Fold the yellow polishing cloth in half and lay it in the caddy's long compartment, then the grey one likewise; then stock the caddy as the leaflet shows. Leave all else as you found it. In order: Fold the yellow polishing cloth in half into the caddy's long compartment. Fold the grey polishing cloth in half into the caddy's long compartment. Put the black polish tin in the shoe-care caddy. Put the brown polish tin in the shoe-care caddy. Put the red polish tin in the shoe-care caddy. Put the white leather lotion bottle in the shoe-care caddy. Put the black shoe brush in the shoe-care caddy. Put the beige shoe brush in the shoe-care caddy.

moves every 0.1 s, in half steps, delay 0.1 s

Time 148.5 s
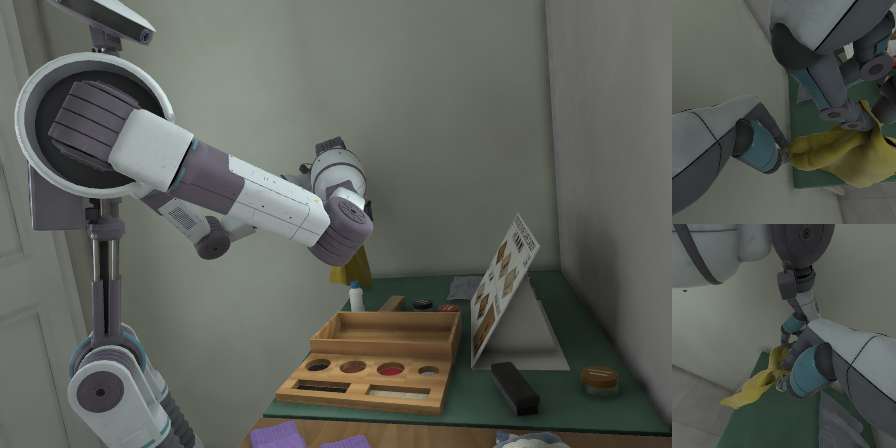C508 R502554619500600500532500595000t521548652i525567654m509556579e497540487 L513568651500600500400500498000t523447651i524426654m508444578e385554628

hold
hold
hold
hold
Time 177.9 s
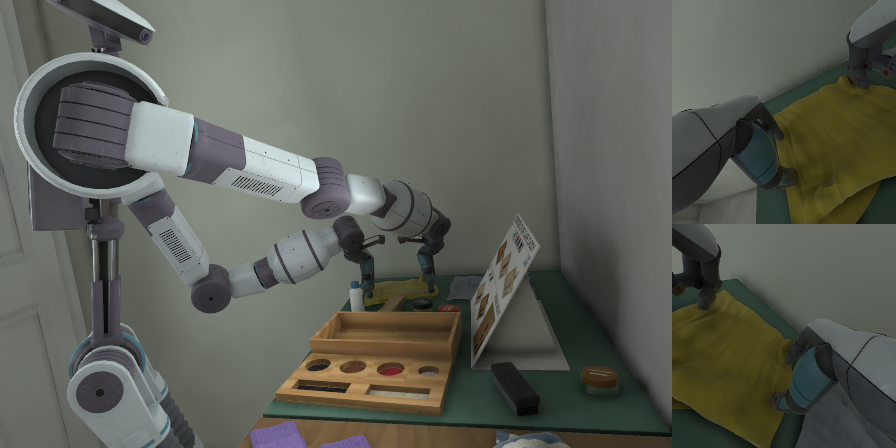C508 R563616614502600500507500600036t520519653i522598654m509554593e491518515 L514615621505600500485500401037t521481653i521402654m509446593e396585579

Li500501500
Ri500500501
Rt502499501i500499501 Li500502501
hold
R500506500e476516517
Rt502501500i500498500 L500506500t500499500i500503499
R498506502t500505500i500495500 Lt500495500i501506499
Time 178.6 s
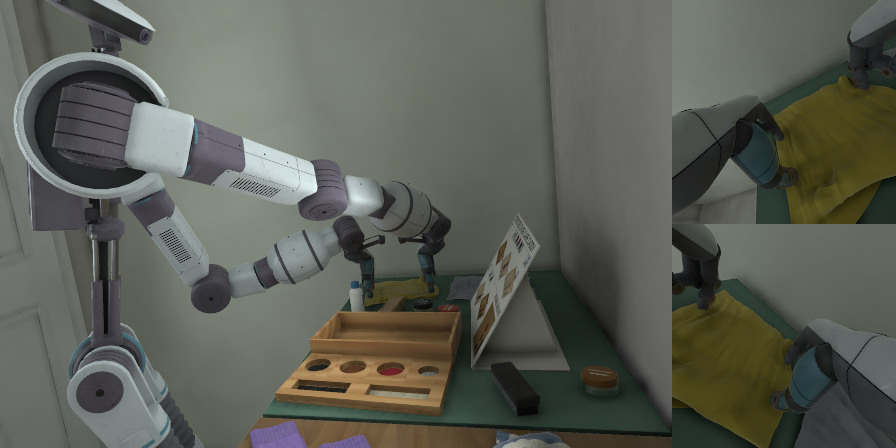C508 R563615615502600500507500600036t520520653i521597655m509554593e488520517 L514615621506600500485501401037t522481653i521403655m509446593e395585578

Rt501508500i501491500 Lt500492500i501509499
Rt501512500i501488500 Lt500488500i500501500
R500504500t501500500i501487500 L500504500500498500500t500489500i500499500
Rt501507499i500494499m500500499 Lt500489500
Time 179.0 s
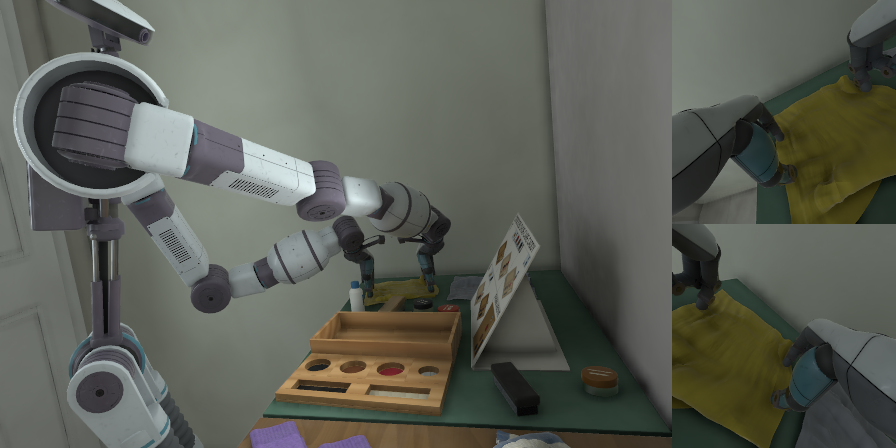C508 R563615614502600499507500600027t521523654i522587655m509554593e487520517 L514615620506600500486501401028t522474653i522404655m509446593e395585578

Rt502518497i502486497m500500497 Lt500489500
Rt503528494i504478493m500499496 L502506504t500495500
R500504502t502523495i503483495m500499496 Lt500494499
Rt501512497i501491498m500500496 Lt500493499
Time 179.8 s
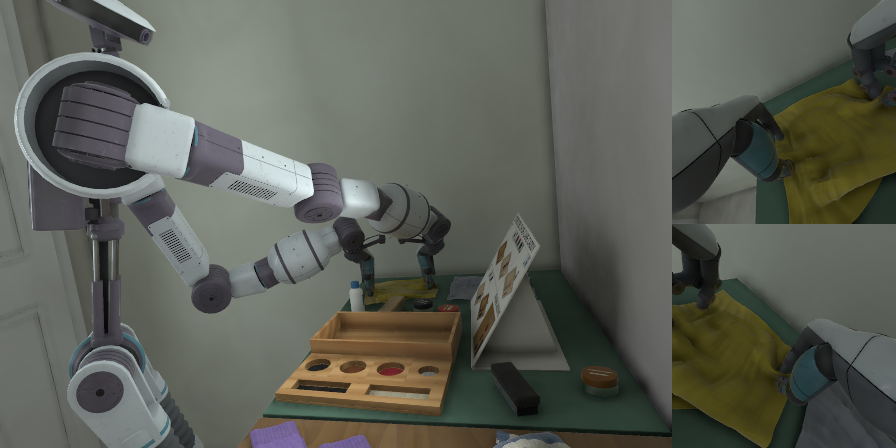C508 R563616615502600500507500600000t523546650i525567651m509554585e486521518 L515614620506600499486500401022t521467654i522404655m509446593e396585578

Rt500503500i500497500m500500496
Rt500504499i500496499m500500497
Rm500501497 Lt500496500
hold
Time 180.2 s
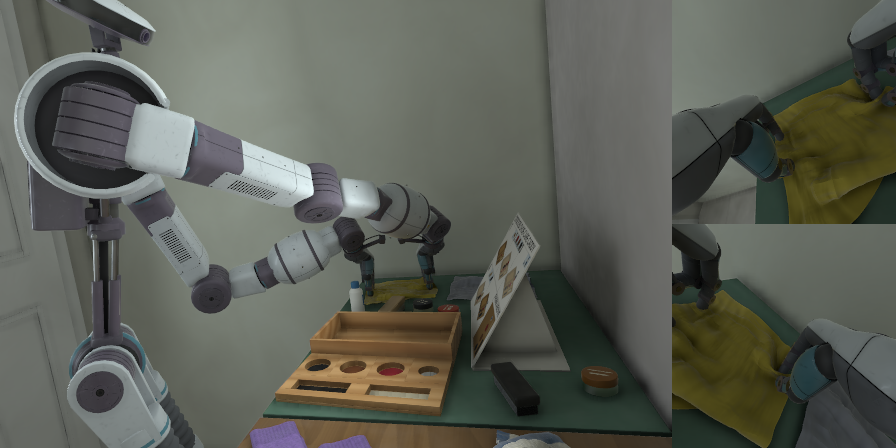C508 R563616615502600500507500600000t522546651i525567652m509554580e486521518 L515615620506600499486500401020t521465653i522404655m509446593e396585578

Rm500502498
Rt500504499 Lt500495499
Ri500497499 Lt500494499
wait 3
Lt500495500
hold
hold
Lt500493499
Lt500492499
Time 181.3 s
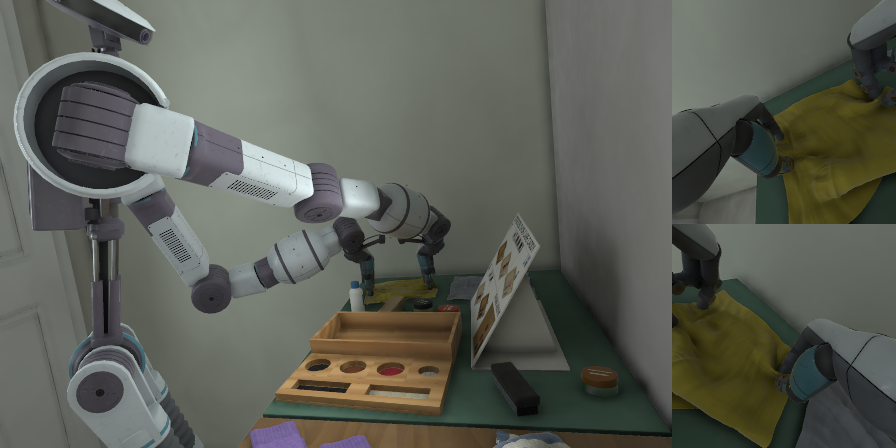C508 R563616615502600500507500600000t522546651i525567652m509556578e486521518 L515614620506600499486500401017t521461654i522404655m509446593e396585578

hold
Lt500492499
hold
Lt500492499
Lt500492499
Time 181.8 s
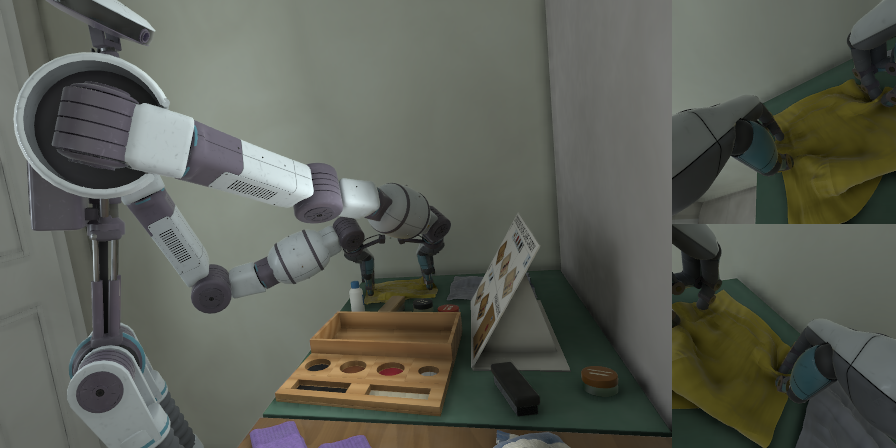C508 R563616615502600500507500600000t522546651i525567652m509556578e486521518 L515614620506600499486500401013t521458654i522404655m509446593e396585578

Lt500492499
Lt500491498
Lt500491498
hold
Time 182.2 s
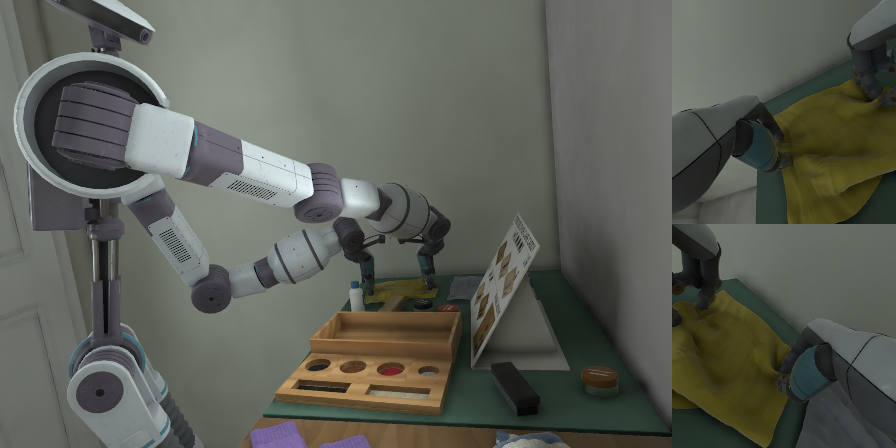C508 R563616615502600500507500600000t522546651i525567652m509556578e486521518 L515614620506600499486500401009t521454654i522404655m509446593e396585578

hold
Lt500495499
Lt500494499
Lt500493498i500505500
Lt501485495i501514499m500500497
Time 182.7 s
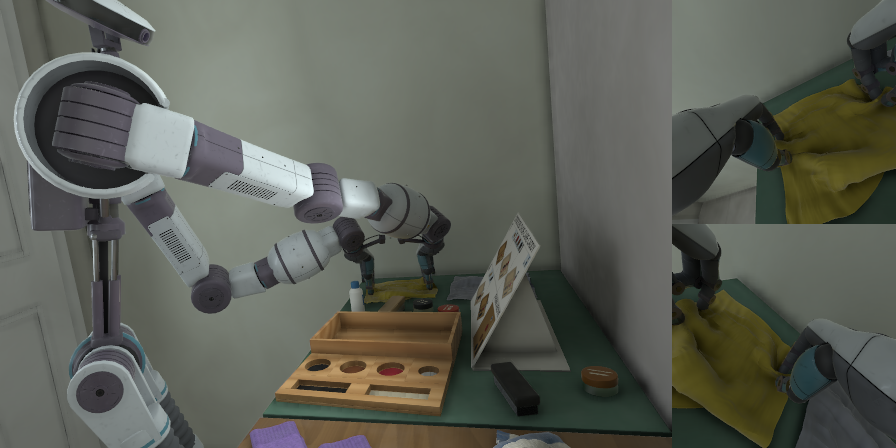C508 R563616615502600500507500600000t522546651i525567652m509556578e486521518 L515614620506600499486500401005t521450654i522404655m509446593e396585578

Lt502481493i502519497m500501496
Lt502486495i502516497
Lt501492498m500500496
Lt500495499i501507499m500500496
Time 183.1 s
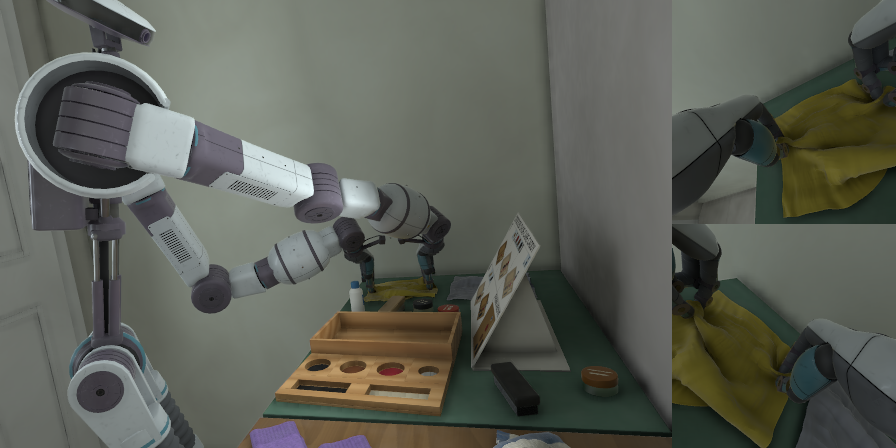C508 R563616615502600500507500600000t522546651i525567652m509556578e486521518 L515615621506600500486501401000t523436649i523415653m509446589e396585578

Lt500496499i501507499m500500496
Li501507499m500500496
R500500502 L500502498m500500496
R502494504e541474471 L500496498t500496499m500500496
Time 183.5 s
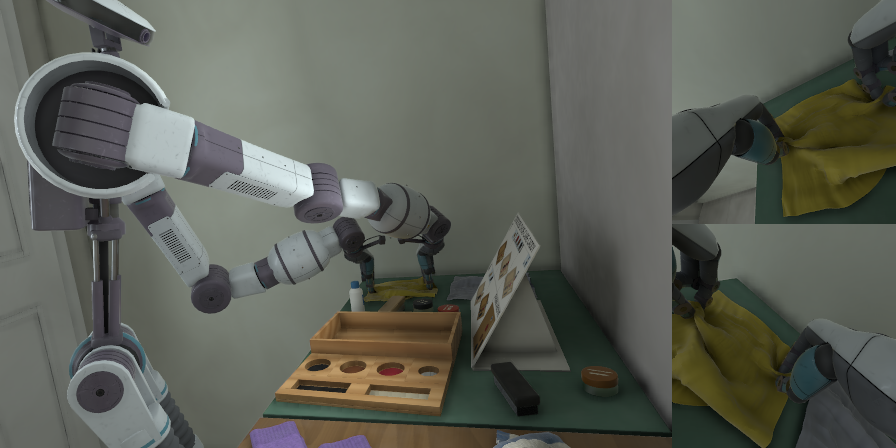C508 R563616615502600500507500600000t522546651i525567652m509556578e487521518 L515615621506600500486501401000t522436650i523414654m509445585e396585578

R500482500e574446443 L500484498m500500496
R500466496e579434436 L502468500t500496499
R498452496e558440449 L504456500m500500497
R494462499e534462468 L500466500m500499497
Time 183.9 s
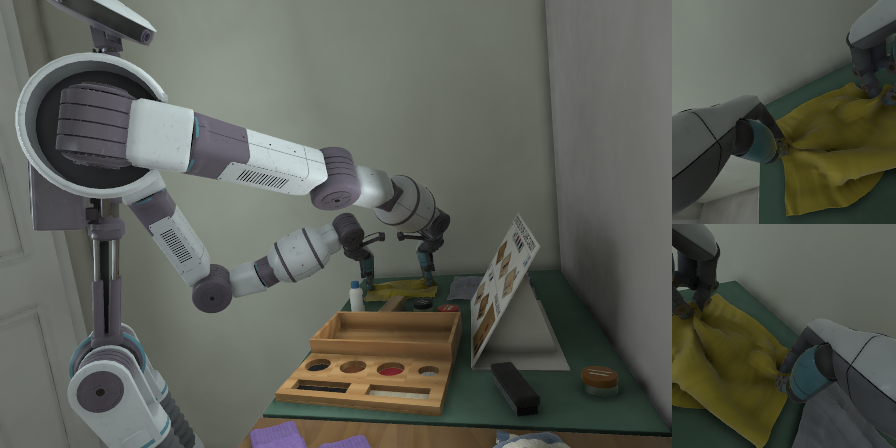C508 R563611615502600500507500600000t522547651i525567652m509556578e501508507 L515610621506600500486501401000t522436651i523415654m509445581e397585579

R496474500e520478479 L500474502
R498490500
R500498500 L500498500
Lt500496498
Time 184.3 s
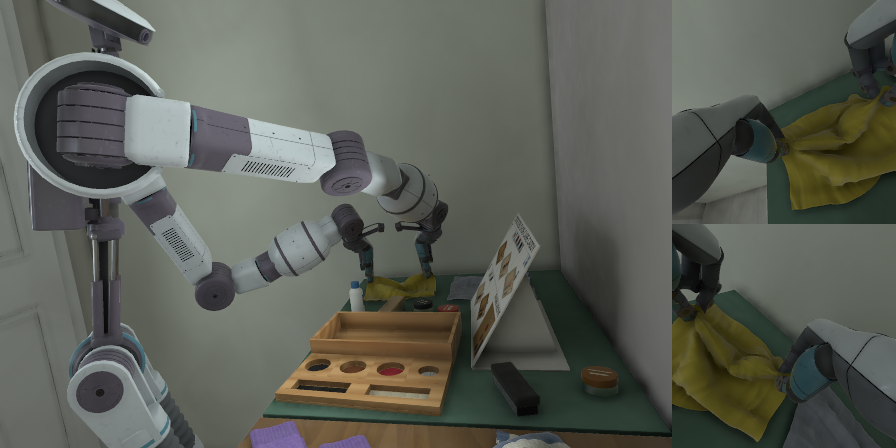C508 R562606615502600500507500600000t522547651i525567652m509556578e504505504 L515605621506600500486501401000t522436651i523415654m509444579e398584580

L500500500
hold
hold
R500492500 L498490500
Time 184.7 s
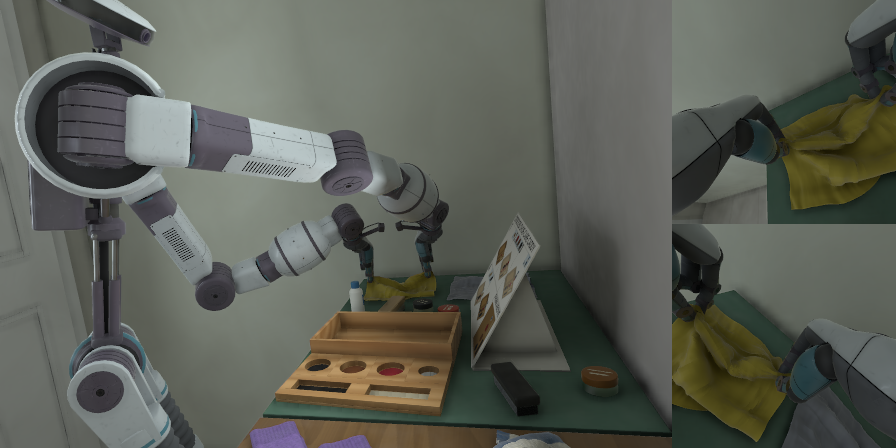C508 R562606615502600500507500600000t522547651i525567652m509556578e504505504 L515605621506600500486501401000t522437651i523416654m509444579e398584580

R500478500 L498476500
R502454500e521470477 L496454500
R502436498e525466471 L492440499
R502430498e524466469 L492430501
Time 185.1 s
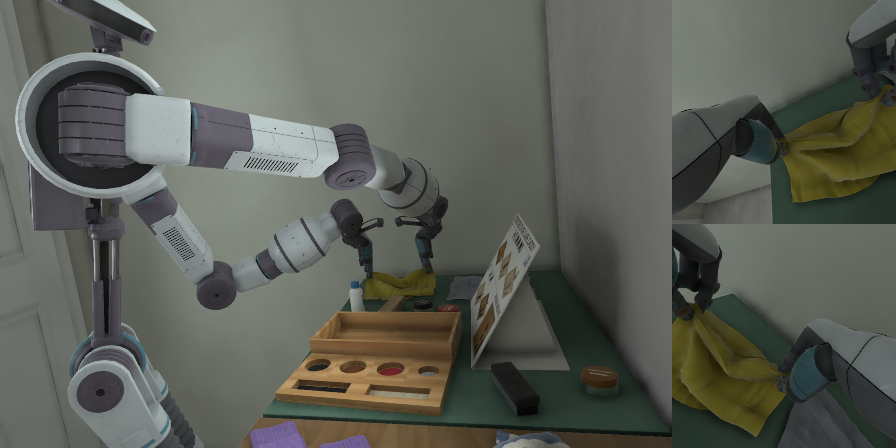C508 R562599615502600500507500600000t522547651i525567652m509556578e508499500 L514598621506600500486501401000t522437651i523416654m509444579e400583581

R502430500e521464475 L492432501
R500452500e514472484 L494452501498500502500
R500470502 L496470500
R502486502
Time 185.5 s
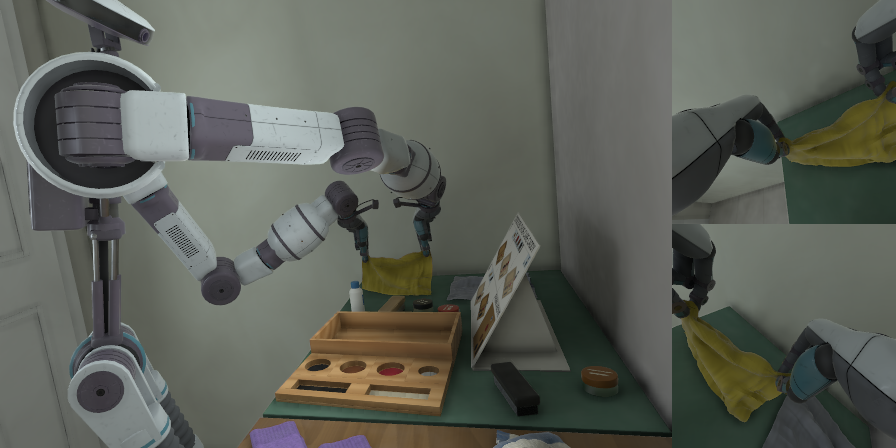C508 R563586615502600500507500600000t522547651i525567652m509556578e512493496 L513586621505600499486500401000t522437651i523416654m509444579e403581584

R500496500 L500496500
hold
hold
hold
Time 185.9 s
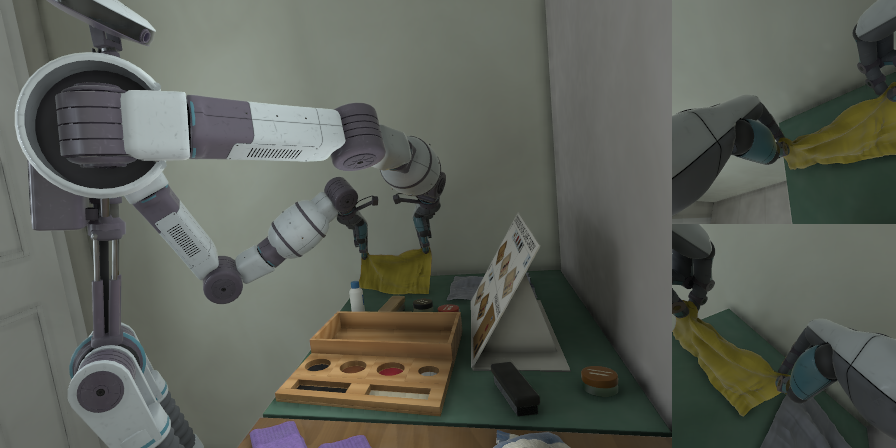C508 R563585615502600500507500600000t522547651i525567652m509556578e512492495 L513585621505600499486500401000t522437651i523416654m509444579e403581584

hold
hold
hold
hold
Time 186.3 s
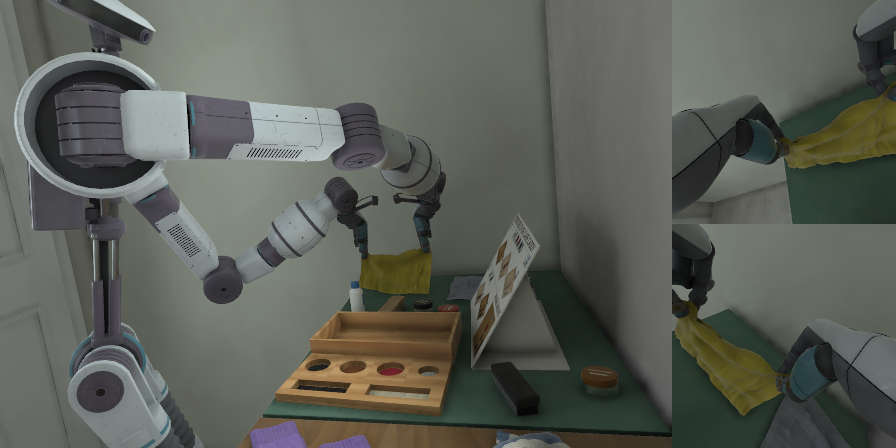C508 R563585615502600500507500600000t522547651i525567652m509556578e512492495 L513584621505600499486500401000t522437651i523416654m509444579e403581584

hold
hold
hold
hold
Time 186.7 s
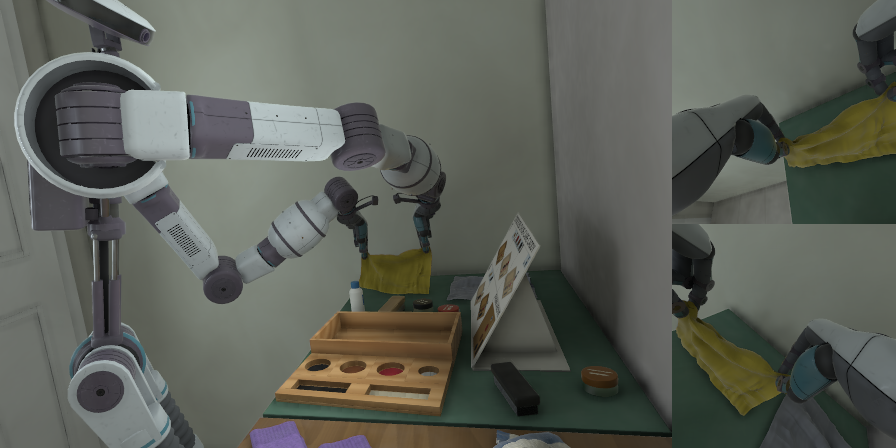C508 R563585615502600500507500600000t522547651i525567652m509556578e512492495 L513584621505600499486500401000t522437651i523416654m509444579e403581584

hold
R497494492500502500500 L500496500500504500500
R494486481500508500500 L500492498500506500500
R489474459500516500500 L500486496500510500500
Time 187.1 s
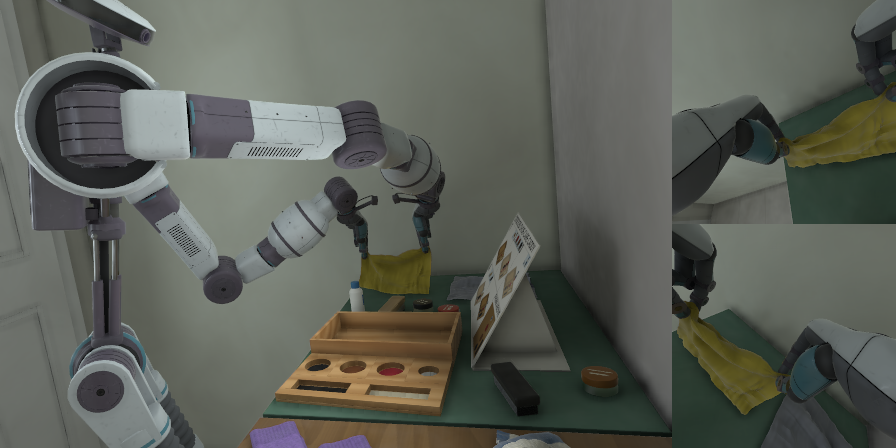C508 R562584613502600500510500600000t522547651i525567652m509556578e514489492 L513584621505600499484500401000t522437651i523416654m509444579e403581584

R479470442500522500500e536416431 L499484492500516500500
R473476429500526500500e532412428 L499486490500518500500
R469490427500528500500e518408445 L499492490500520500500
R474506433498526502500e508420465 L499500492500518500500
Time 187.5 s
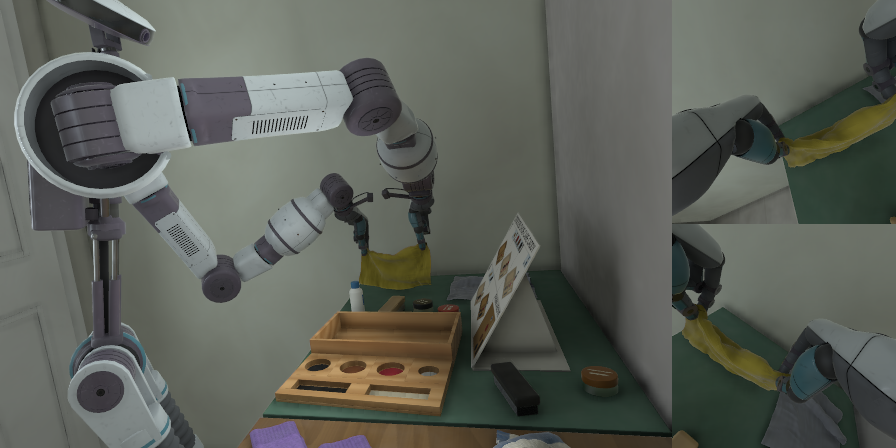C508 R557579598503600500528499596000t522547651i525567652m509556578e520469479 L513581619505600499471500404000t522437651i523416654m509444579e400580587

R480516448498522502500e503454475 L499504494500516500500
R491534479e506516485 L500510498
R505536511500502502500e507558493 L502508502
R512540529498494502500e504584503 L502514504498498500500
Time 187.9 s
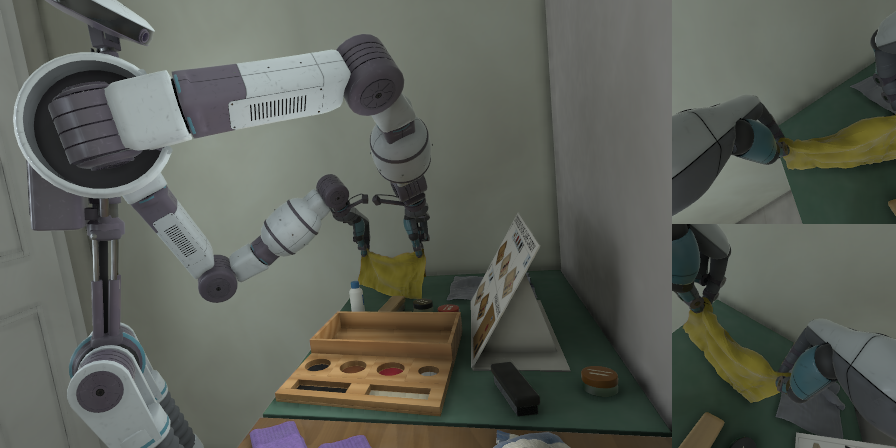C508 R555584593502600499537500593000t522547651i525567652m509556578e521469475 L512582618505600499464500407000t522437651i523416654m509444579e398581588

R514538535500492500500e499588510 L504514503500496500500
R515526540502492498500e492580515 L505506505500494498500
R511528539500492500500 L500508502500494500500
R511534537500492500500 L500512502500496500500
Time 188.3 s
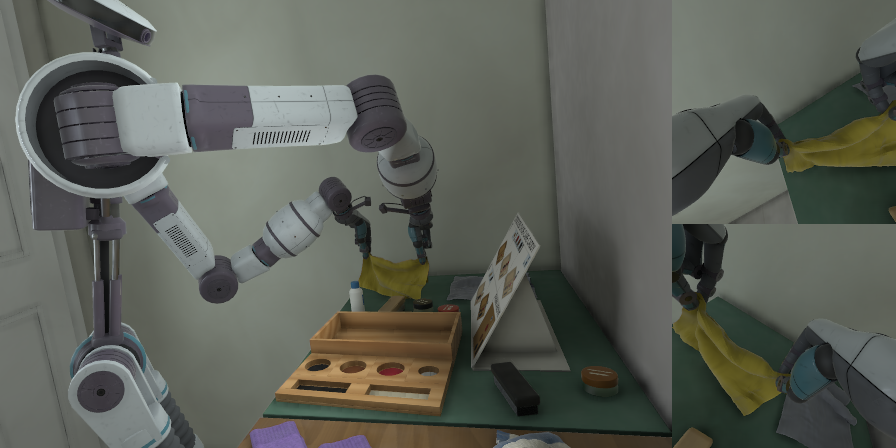C508 R557592601501600499531501595000t522547651i525567652m509556578e520487479 L513585619505600498468500405000t522437651i523416654m509444579e399581587

R514530537502492498500 L502510502500496500500
R512526531502492498500 L502508504500496500500
R509520521 L502508502500496500500
R503510512500498500500
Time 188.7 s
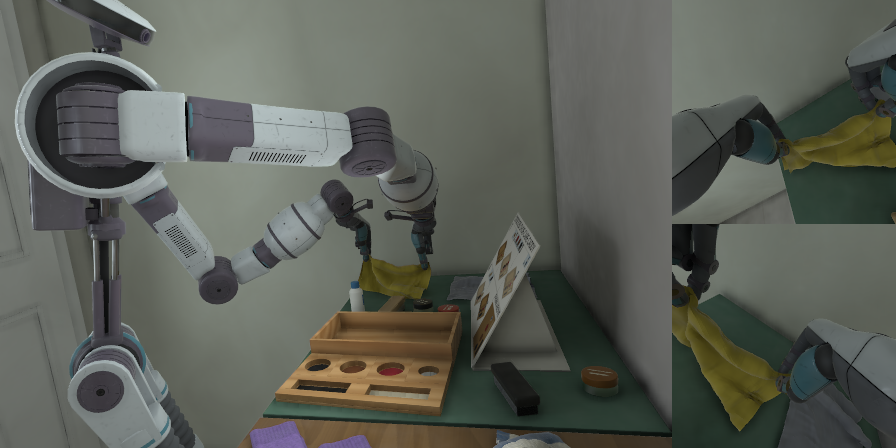C508 R560597607502600499526500597000t522547651i525567652m509556578e516496484 L514586619505600498470500405000t522437651i523416654m509444579e399581586

hold
hold
hold
hold
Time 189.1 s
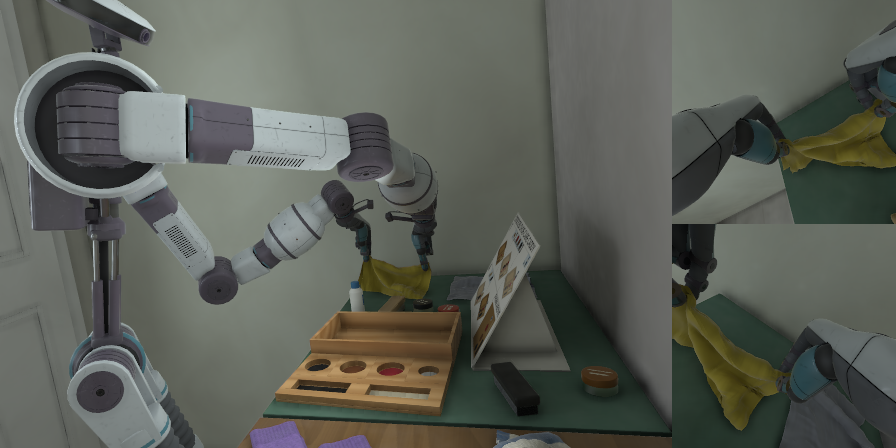C508 R560598608502600499526500597000t522547651i525567652m509556578e515498486 L514587619505600498471500404000t522437651i523416654m509444579e399581586

hold
hold
hold
hold
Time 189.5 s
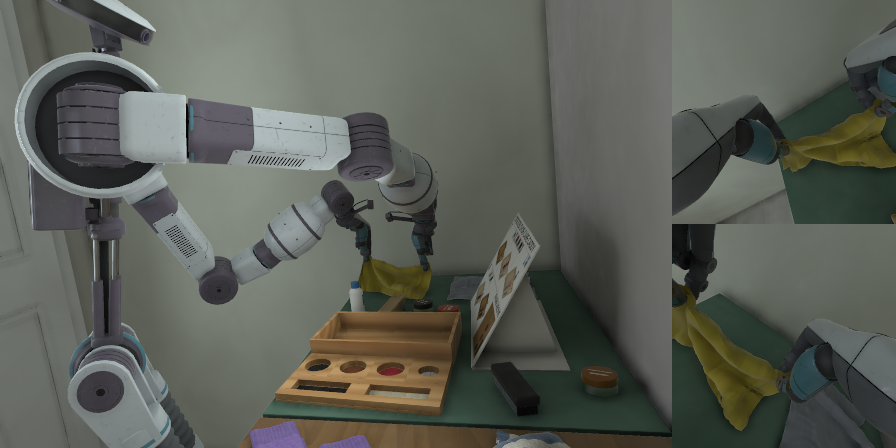C508 R560598608502600499526500597000t522547651i525567652m509556578e515498486 L514587619505600498471500404000t522437651i523416654m509444579e399581586

R500500502
R504502514500498500500 L502502502
R507504525500496500500 L502504504500498500500
R509508537500494500500 L504506503500496500500
R511512537500494500500 L504506503500494500500
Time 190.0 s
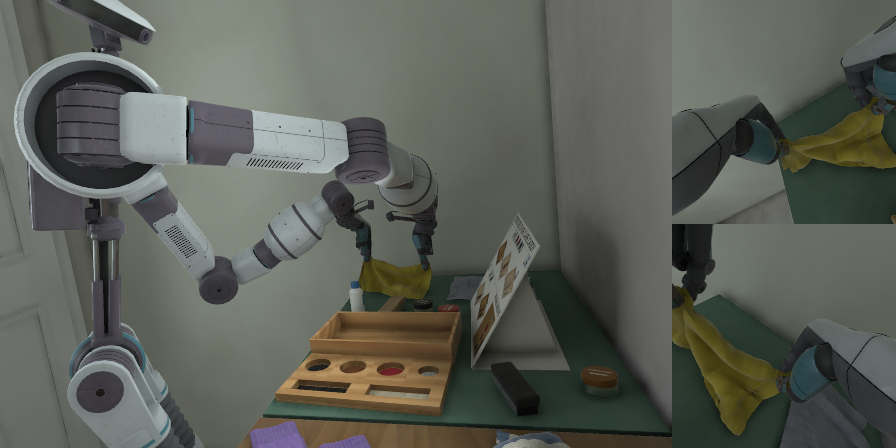C508 R561598612502600499524500597000t522547651i525567652m509556578e511503492 L514587620505600499472500404000t522437651i523416654m509444579e400581585

R504522518e477538525 L506506503
R499530494e494530497 L506508501
R498534484e499522488 L506508497
R499530488502502498500 L508506497
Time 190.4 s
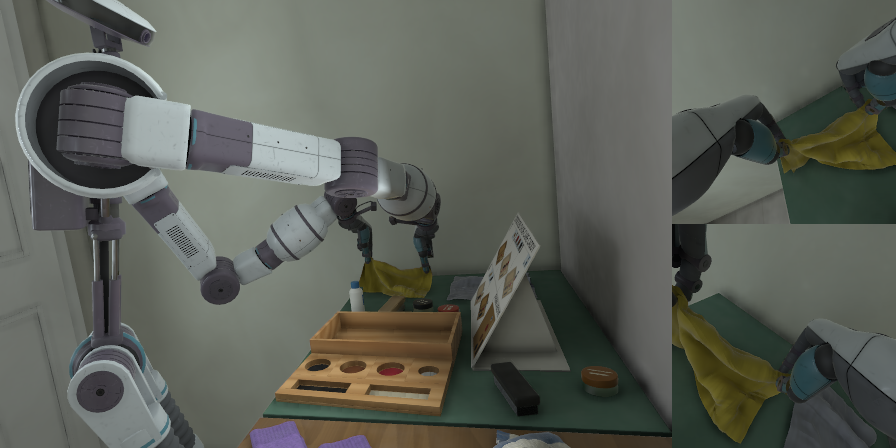C508 R561604614501600499521501598000t522547651i525567652m509556578e508510495 L515589620505600498474500403000t522437651i523416654m509444579e401582585

R500532498 L508508501
R499534508e476538519 L508512501
R502528514 L510510503
R503522512 L510508501
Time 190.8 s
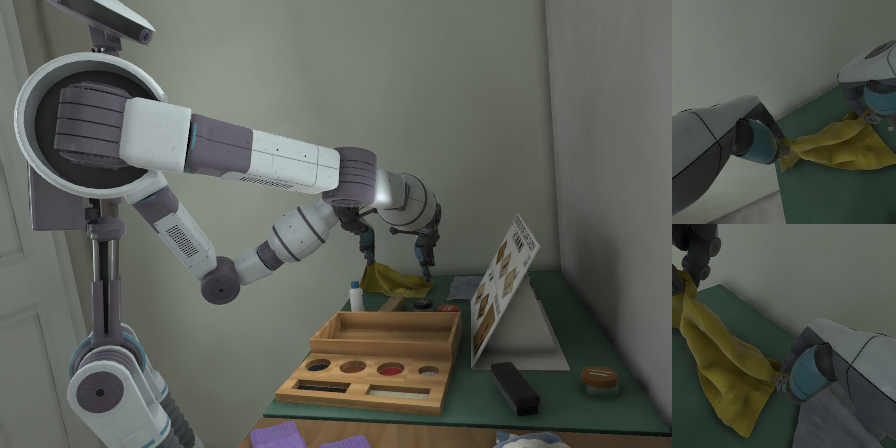C508 R561610614502600500522500598000t522547651i525567652m509556578e504516498 L517591620505600499474500403000t522437651i523416654m509444579e402581584

R503510508
hold
R502500498
hold
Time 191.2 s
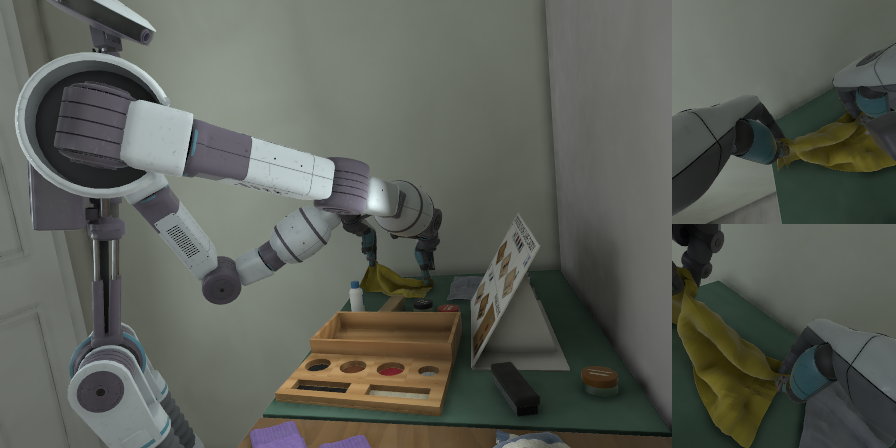C508 R562612616502600500522500597000t522547651i525567652m509556578e502517500 L518592620505600499474500403000t522437651i523416654m509444579e402581584

hold
L500500502
hold
L500498502
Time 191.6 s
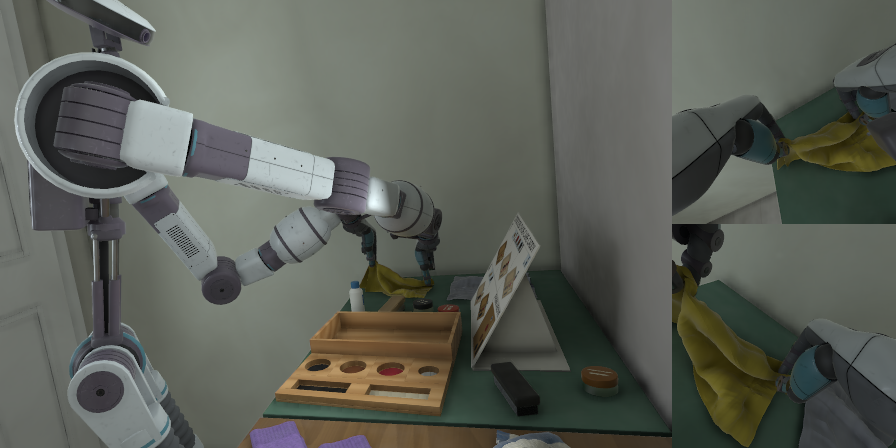C508 R562612616502600500522500597000t522547651i525567652m509556578e502518500 L518592620505600499474500403000t522437651i523416654m509444579e402581584

R500500500
hold
hold
R500504500t500502500i500498500m500500501
R498506500t500495501i499506501m500500502
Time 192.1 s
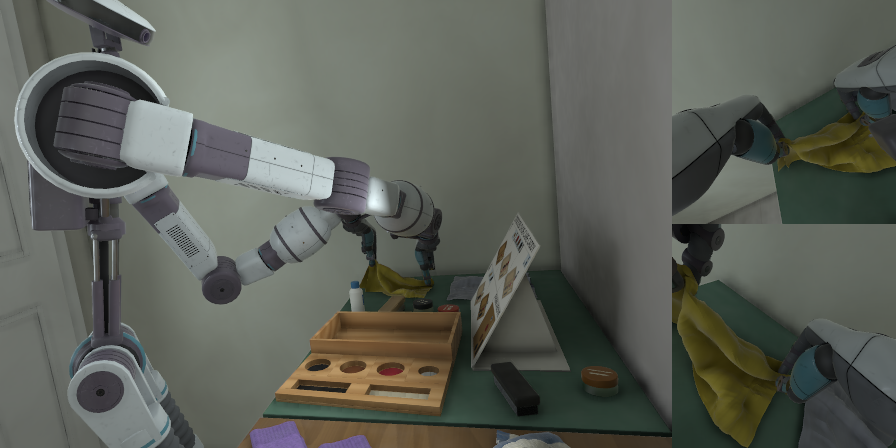C508 R562612616502600500522500597000t522546651i525567652m509556578e502518501 L518591620505600499474500403000t522437651i523416654m509444579e402581584

R498508500t500487502i498515502m500499508
R500506502t499485502i497518502m500499512
R500504502
R498502500i499506501m499500506
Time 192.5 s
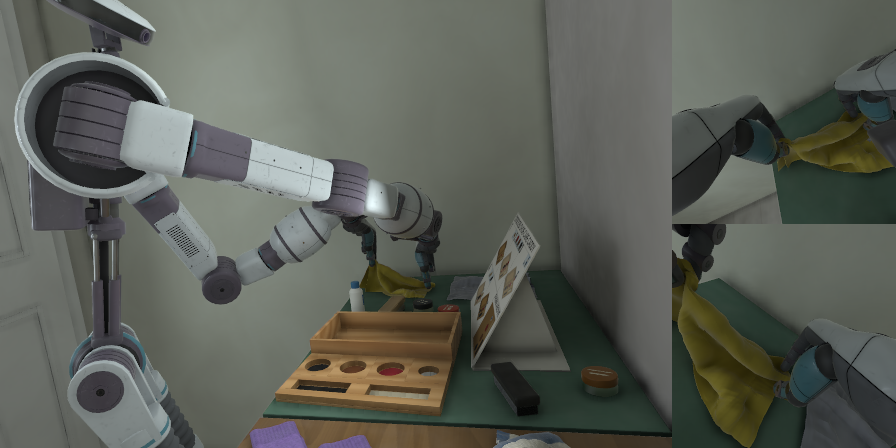C508 R562614616502600500522500597016t521533653i523584655m509555590e501519502 L518592620505600499474500403000t522437651i523416654m509444579e402581584

Rt500498500
Rm500500502
R502498500
R502494498t500496500i500503500
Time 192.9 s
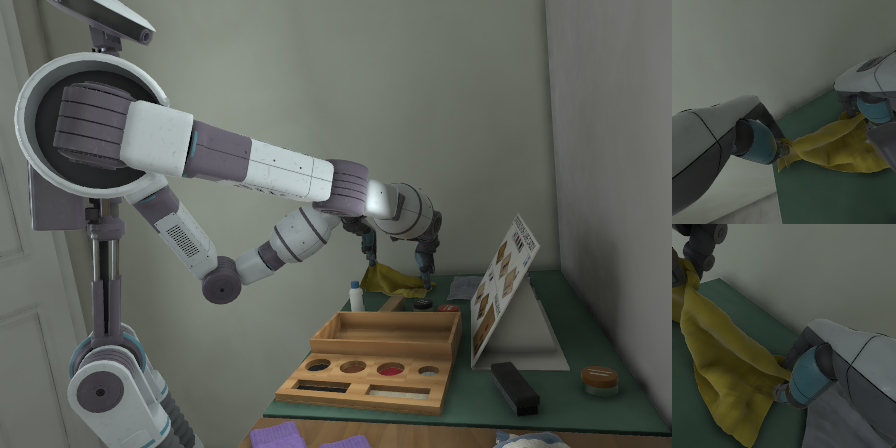C508 R562614616502600500522500597019t521531653i522586655m509554592e501519501 L518591620505600499474500403000t522437651i523416654m509444579e402581584

R501486494t500493500i499505499
R503476490t500494500 L500500500
R504468485e526488463
R502472486i500501500
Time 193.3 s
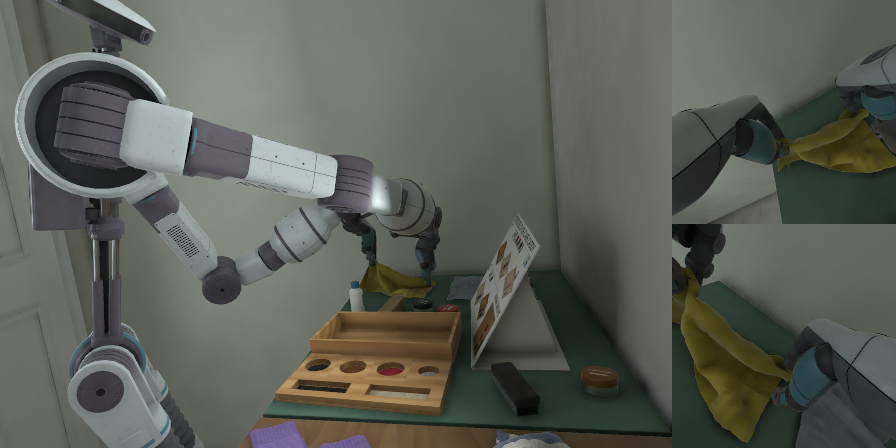C508 R562609614503600500522500597027t521525653i522591654m509555593e505516496 L518591620505600499474500403000t522437651i523416654m509444579e402581584

R501482490
R500490496
hold
hold
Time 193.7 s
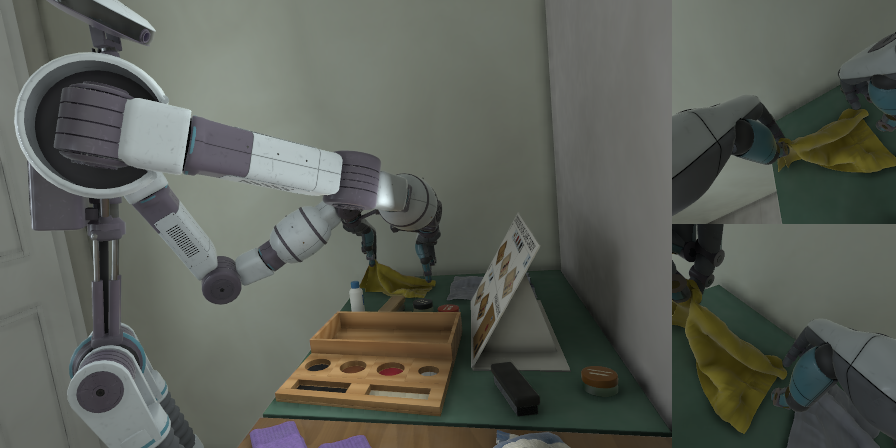C508 R563606612502600500522500597028t521525653i522591654m509555593e507515493 L518592620505600499474500403000t522437651i523416654m509444579e402581584

hold
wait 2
R498500502t500499500i500501500
R495502511500506500500
R490504521500512500500
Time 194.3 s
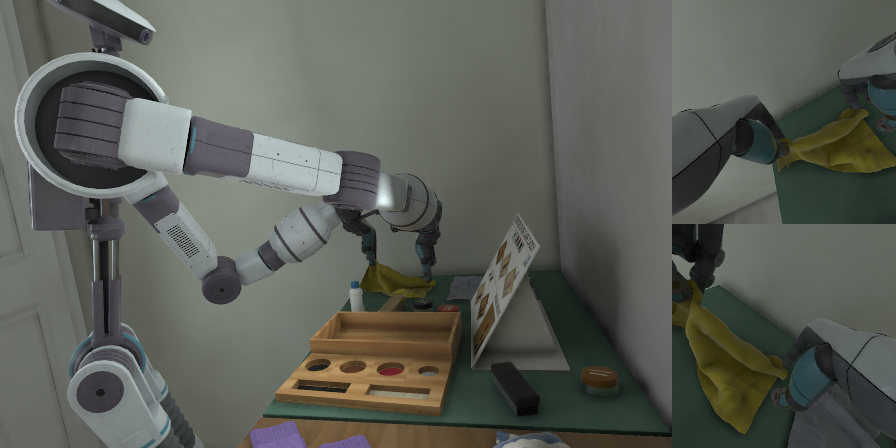C508 R562606613502600500523500597028t521525653i522591654m509555593e507515493 L518592620505600499474500403000t522437651i523416654m509444579e402581584

R487512528500516500500
R487520528500516500500e475518529
R492530519500510500500e473528525
R499536506
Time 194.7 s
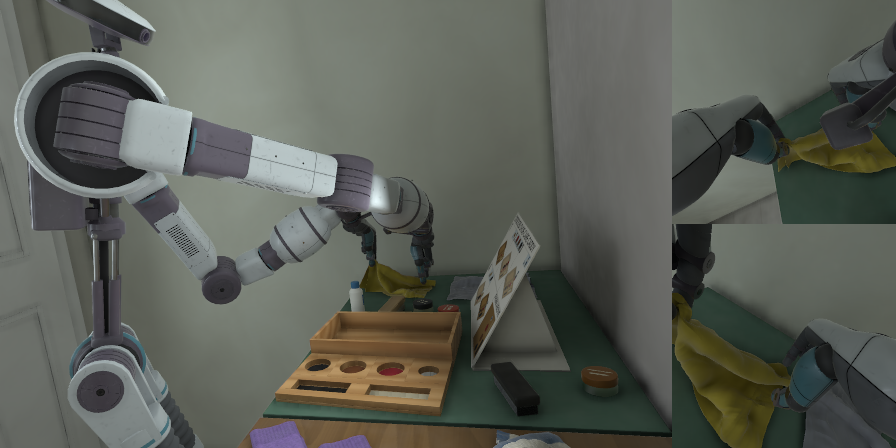C508 R560610619501600499534500594029t521524653i522592654m509555593e502518499 L518592621505600499474500403000t522437651i523416654m509444579e402581584

R500532500
R502520500
R500510500
hold
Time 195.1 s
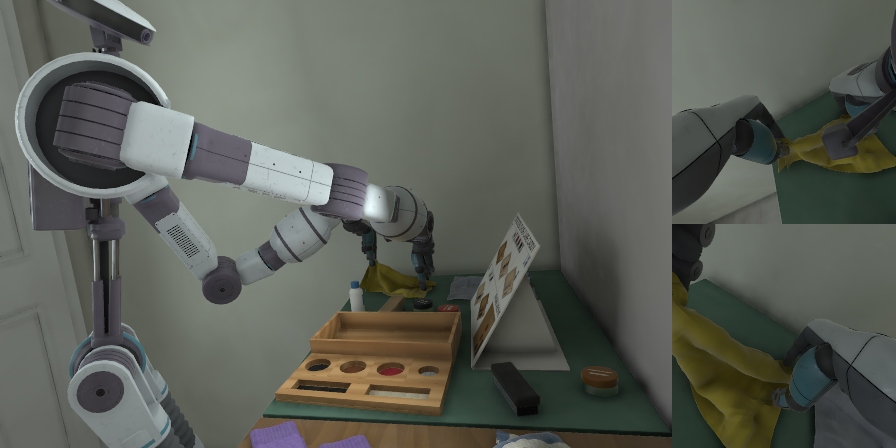C508 R560615619502600500534500594029t521524653i522592654m509555593e500521502 L518591620505600499474500403000t522437651i523416654m509444579e402581584

hold
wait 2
Rt501499500
R500506500i499501501
R500508500
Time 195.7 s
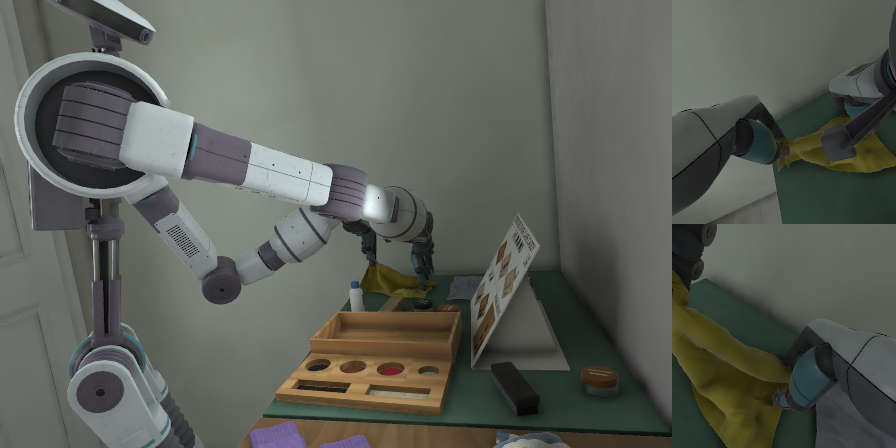C508 R560615619502600499534500594029t521524653i522592654m509555593e499521502 L518592620505600499474500403000t522437651i523416654m509444579e402581584

R500512500
Rt501500501
hold
hold
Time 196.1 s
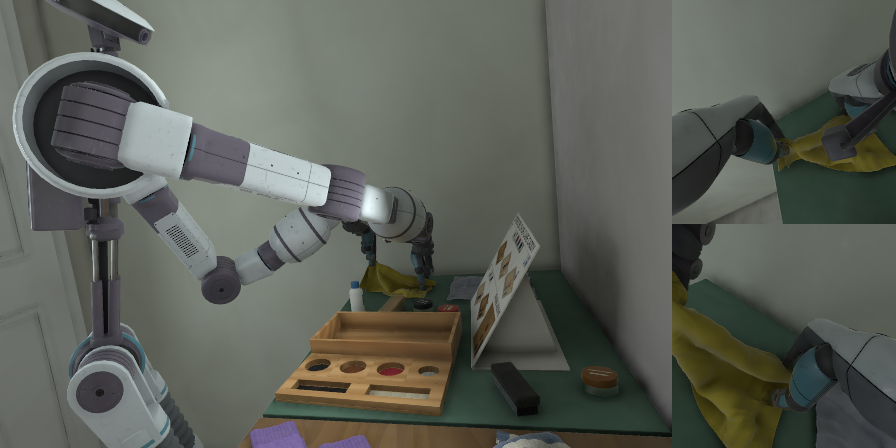C508 R560615619502600500534499594029t521524653i522591655m509555593e499521502 L518591620505600499474500403000t522437651i523416654m509444579e402581584

hold
Ri499502500
hold
Rt501496500i499506499
Rt501491500i499511499
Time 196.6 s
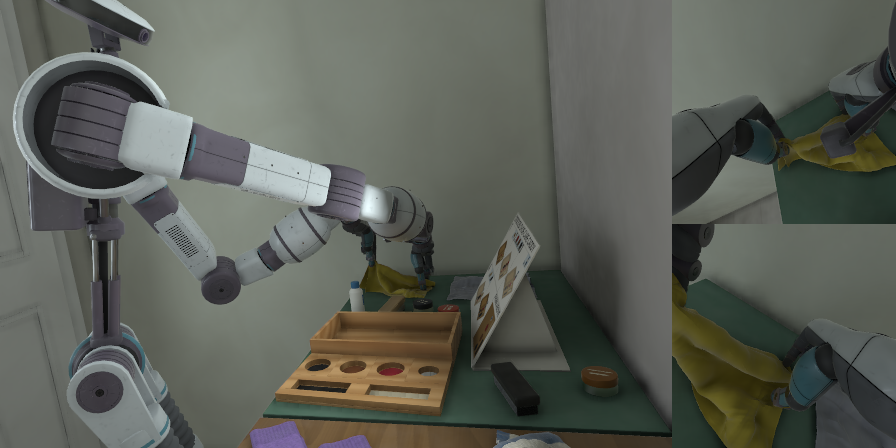C508 R560615619502600499534500594029t521524654i522591655m509555593e499521503 L518592620505600499474500403000t522437651i523416654m509444579e402581584

Rt501486499i499516499
Rt502480499i500518499
Rt502475499i500519499
Rt502473499i501521499
